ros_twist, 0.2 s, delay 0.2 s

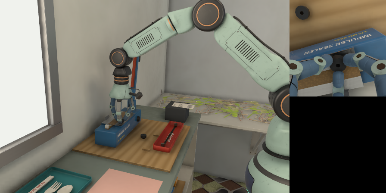R 566 1 106, 2 -1 -100, 71 71 0, 19, tips 0 -17 146, 16 8 146, -15 10 146. Base. Camera 171 836 456, 32 -91 -27, -94 -34 3

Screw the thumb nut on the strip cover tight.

twist: {linear: {x: 0.004, y: 0.002, z: 0.000}, angular: {x: 0.04, y: -0.02, z: -2.24}}
gripper: {position: 0.004}
thumb: {thumb_x: 0.000, thumb_y: 0.000, thumb_z: 0.000}
index: {index_x: 0.000, index_y: 0.000, index_z: 0.000}
middle: {middle_x: 0.000, middle_y: 0.000, middle_z: 0.000}
cmd_vel: {linear: {x: 0.000, y: 0.000}, angular: {z: 0.00}}
